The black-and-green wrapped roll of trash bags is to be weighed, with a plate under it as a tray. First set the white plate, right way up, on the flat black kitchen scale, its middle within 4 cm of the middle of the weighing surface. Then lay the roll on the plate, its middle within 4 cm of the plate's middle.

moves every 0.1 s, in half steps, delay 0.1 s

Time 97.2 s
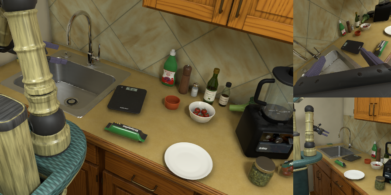C535 R422642517577540549550510414110e414564447

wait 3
Re496494506
Re493490511
R500502500e491486511
Re490486514
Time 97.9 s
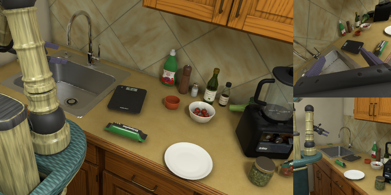C535 R422642517577540549550510414110e414563448

Re489482516
Re487480517
Re484480520
Re482478523
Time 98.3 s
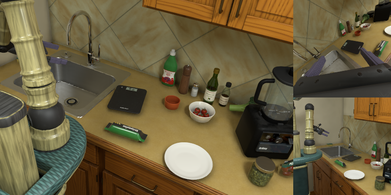C535 R422643517577540549550510414110e411559451

Re481476525
Re480476528
Re478476528
Re477476531
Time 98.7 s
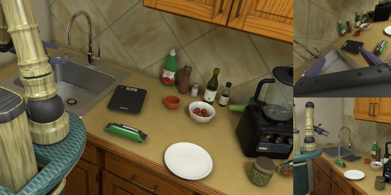C535 R422642517577540549550510414110e407554457

R499502498e475476532
Re475478532
Re477480531
Re477482531
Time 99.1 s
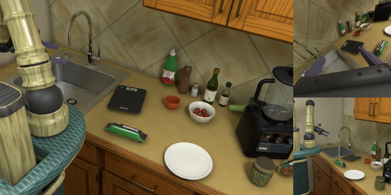C535 R422643517577540549550510414110e402549463

R502500499e477482531
Re475484532
Re475484532
Re475486532
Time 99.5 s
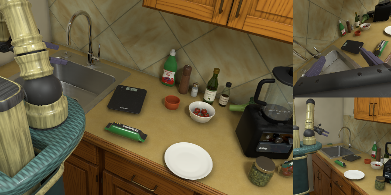C535 R422643517577540549550510414110e397546470

Re474488530
Re476488529
R499498498e476490529
Re476490529
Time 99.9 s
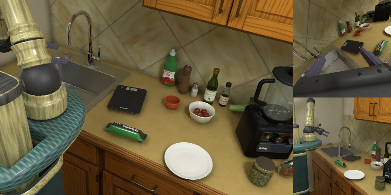C535 R422643517577540549550510414110e390543478

Re476492529
Re478494528
Re477496527
Re480496523
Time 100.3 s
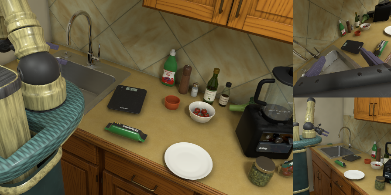C535 R422643517577540549550510414110e386542483

Re485496518
R502498499e488498515
Re489496512
hold
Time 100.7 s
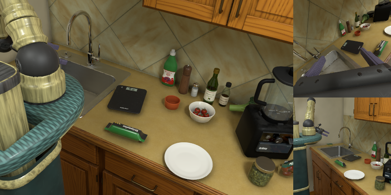C535 R422642517577540549550510414110e382541488

Re494498506
hold
hold
hold
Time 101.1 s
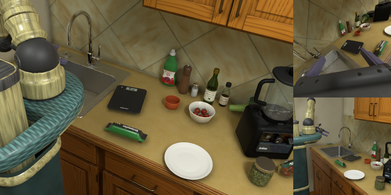C535 R422643517577540549550510414110e381541489

hold
R513500494500500500496
R530506488497502499488
R553512482495504497500
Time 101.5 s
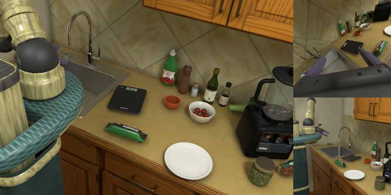C535 R425643515577540549549509414098e381541490

R570518477493504498489
R585522470486508496500
R594526465479512494489
R597530463472516492500
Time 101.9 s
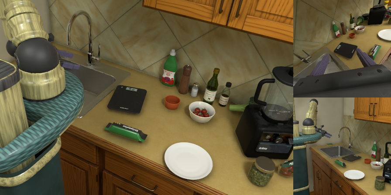C535 R439647511580542542546501411078e384545495

R597532463468518492489
R594534465466518494500
R593534463465518497490
R593536463466518501500
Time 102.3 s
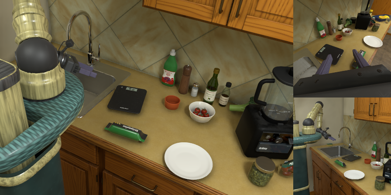C535 R460655503587545521534478408056e396552506

R592536465465516503489
R590538466465516503500
R589538464466516505490
R587538465465516509500
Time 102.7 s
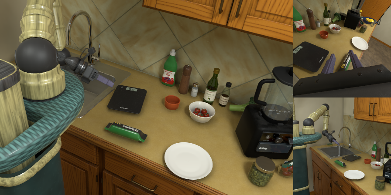C535 R480663495587549498523455414035e412559515

R587540465466516511491
R587542463468516513500
R585542465470514516500
R583542466468514519500
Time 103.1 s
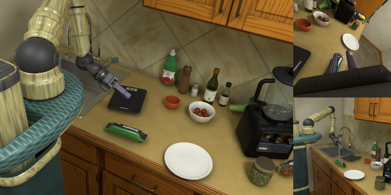C535 R499672487581553474518436425025e431566519

R583544464469514521500
R581546465472512522500
R580548467475512525500
R577550466475512527500
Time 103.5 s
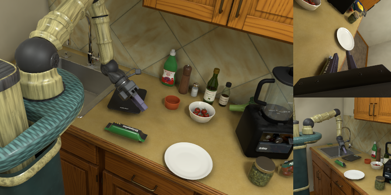C535 R517682480569557454522424439025e452574519

R577550466478510528500
R577554464481508525500
R573556465486506522500
R563554468491504516500
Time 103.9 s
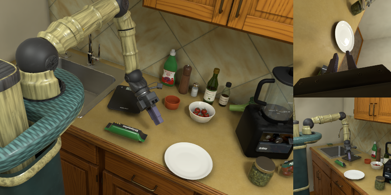C535 R533693472553560440532420449025e477582511

R552548472495502510500
R535538478497500505500
R520526485
R508514493
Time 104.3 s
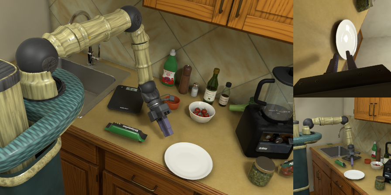C535 R543703466547561437537421451025e490592504

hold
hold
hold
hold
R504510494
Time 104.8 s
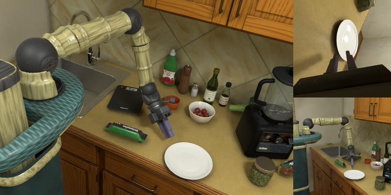C535 R544704466548561437537421451025e491594503

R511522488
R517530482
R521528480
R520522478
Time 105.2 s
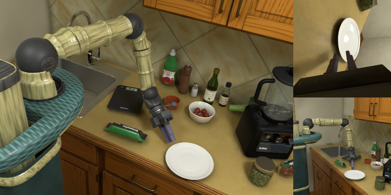C535 R547710463548561437537421451025e494600501

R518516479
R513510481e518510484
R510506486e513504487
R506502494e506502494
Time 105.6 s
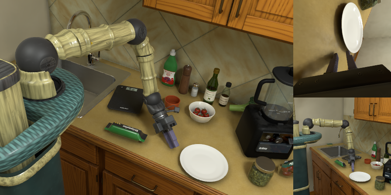C535 R550712459548561437537421451025e497602499

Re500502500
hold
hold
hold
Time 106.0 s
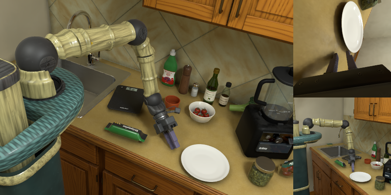C535 R551712459548561437537421451025e497603498

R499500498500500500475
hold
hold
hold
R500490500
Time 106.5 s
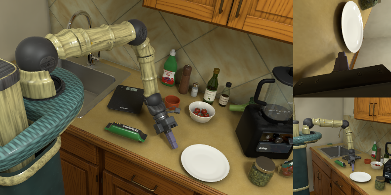C535 R551712458548561437537421451000e497603499

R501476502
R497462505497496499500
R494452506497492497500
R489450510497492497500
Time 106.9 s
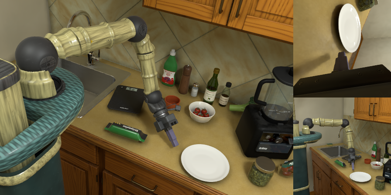C535 R550707459549560437538420453000e494597501

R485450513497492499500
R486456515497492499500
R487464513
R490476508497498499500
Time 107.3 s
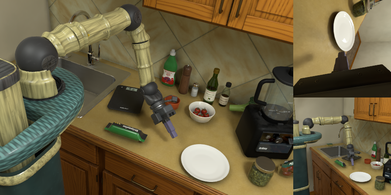C535 R548698462554559440539419456000e490590504

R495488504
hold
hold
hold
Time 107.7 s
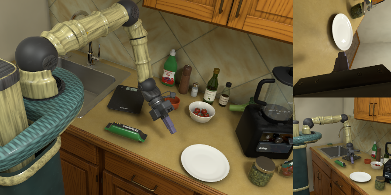C535 R546694463555558439539418457000e488587505

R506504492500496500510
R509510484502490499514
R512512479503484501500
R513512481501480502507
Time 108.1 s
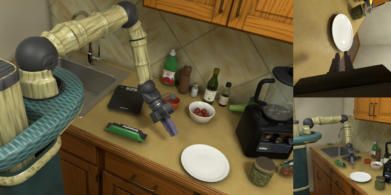C535 R548696461558558443541419459014e487589506

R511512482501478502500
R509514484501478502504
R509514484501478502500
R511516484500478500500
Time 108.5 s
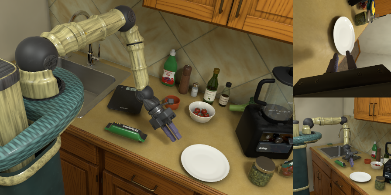C535 R550699457565559453548420466025e485594508

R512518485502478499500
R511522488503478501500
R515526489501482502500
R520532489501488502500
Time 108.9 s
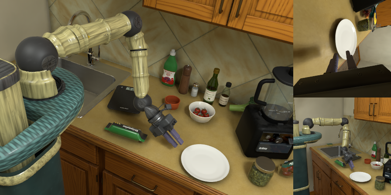C535 R553704454572560465554420474025e493598502

R522534491
R523532488
R526524489
R524516490
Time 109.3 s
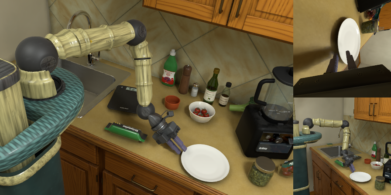C535 R559711451572560467555420475025e497605498

R520510491
R516506491
R509502495
hold
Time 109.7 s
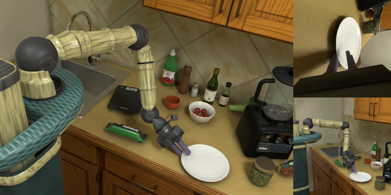C535 R562712450572561467555420475025e499607496

hold
R500498500500500500475
hold
hold
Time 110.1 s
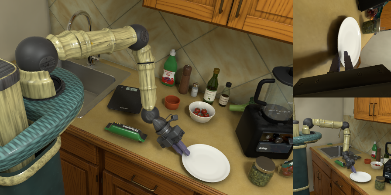C535 R562712450572561467555420475004e499606496

hold
R500490500500498500500
R499476503499498498500
R496462506499496498500
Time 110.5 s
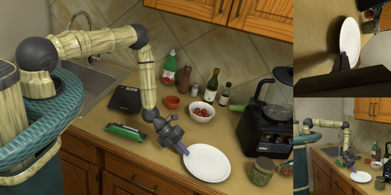C535 R562710450573560467555420475004e499604496

R492454509499492498500
R489450510499492496500
R487446511498492494500
R484452516
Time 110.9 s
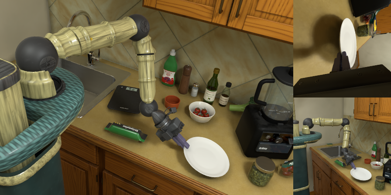C535 R560700452575559472556420479004e497595498

R485460513499496496500
R491474509
hold
R499496498
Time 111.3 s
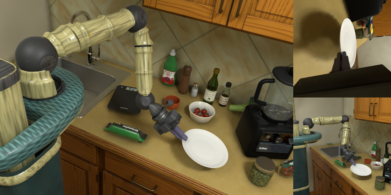C535 R557695454576559473555419480004e495590499

hold
R499498498499500496500
hold
hold
R489494510
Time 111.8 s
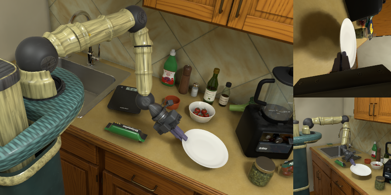C535 R557695454576558473555419480004e495590500

R473490521499498496500
R454488539499494496500
R441488551499488498500
R432488563499480498500
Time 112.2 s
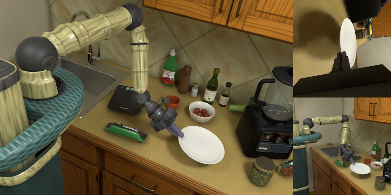C535 R551693460578558475555418482004e488588505

R428488568499476498500
R423490572499472498500
R423490572499470498500e445492531
R422492570499470498500e442496530
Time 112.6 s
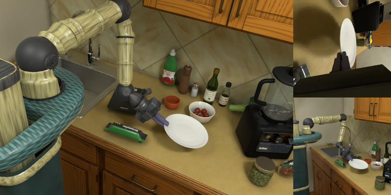C535 R535691475581558490558418493004e475586513

R424494570499470498500e433498533
R424496570499470498500e429502532
R422496570501470497500e429504528
R422496570501470497500e426506525
